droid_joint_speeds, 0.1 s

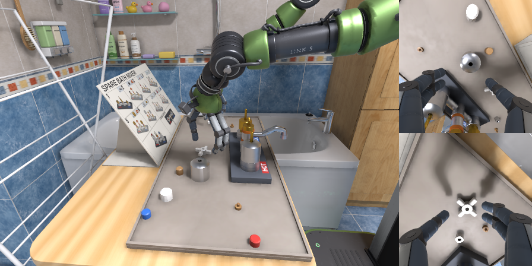R joints 10 38 19 50 -42 93, 655 -268 59, 0 1 -100, -74 -67 0, 60, tips 0 -39 146, 12 38 146, -12 37 146. L joints -7 24 55 29 -49 131, 652 113 125, 0 1 -100, 74 -67 -1, 73, tips 0 46 145, 12 -44 146, -12 -45 146. Torso joints 832. Base. Camera 606 650 406, 11 -90 -43, -99 -11 -3

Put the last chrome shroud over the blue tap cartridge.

[0.00, 0.00, -0.01, 0.01, 0.00, -0.01, 0.53, 0.000, 0.000, 0.000, 0.000, 0.000, 0.000, 0.000, 0.000, 0.000, 0.02, 0.24, -0.62, 0.28, 0.30, -0.37, 0.42, 0.000, 0.000, 0.000, 0.000, 0.000, 0.000, 0.000, 0.000, 0.000, 0.000, 0.000, 0.000, 0.00]
